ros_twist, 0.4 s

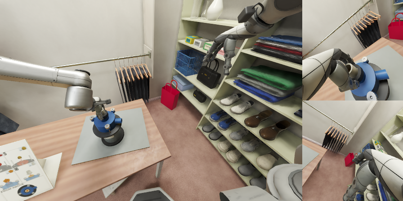R 499 -323 527, 0 0 -100, 100 0 0, 104, tips 9 -10 133, 25 112 135, 7 113 135, -11 113 131. L 538 216 258, 0 1 -100, -97 -26 0, 50, tips 13 -19 134, 26 -86 136, 6 -85 135, -11 -47 60. Base. Camera 138 -11 700, 73 -10 -68, -13 -99 0

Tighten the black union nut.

right_twist: {linear: {x: 0.000, y: 0.000, z: 0.000}, angular: {x: 0.00, y: 0.00, z: 0.00}}
right_gripper: {position: 0.104}
right_thumb: {thumb_x: 0.000, thumb_y: 0.000, thumb_z: 0.000}
right_index: {index_x: 0.000, index_y: 0.000, index_z: 0.000}
right_middle: {middle_x: 0.000, middle_y: 0.000, middle_z: 0.000}
right_ring: {ring_x: 0.000, ring_y: 0.000, ring_z: 0.000}
left_twist: {linear: {x: 0.000, y: 0.001, z: 0.000}, angular: {x: -0.01, y: 0.00, z: -0.08}}
left_gripper: {position: 0.035}
left_thumb: {thumb_x: -0.003, thumb_y: 0.019, thumb_z: 0.008}
left_index: {index_x: 0.000, index_y: -0.010, index_z: 0.003}
left_middle: {middle_x: 0.000, middle_y: -0.010, middle_z: 0.003}
left_ring: {ring_x: 0.000, ring_y: 0.000, ring_z: 0.000}
cmd_vel: {linear: {x: 0.000, y: 0.000}, angular: {z: 0.000}}
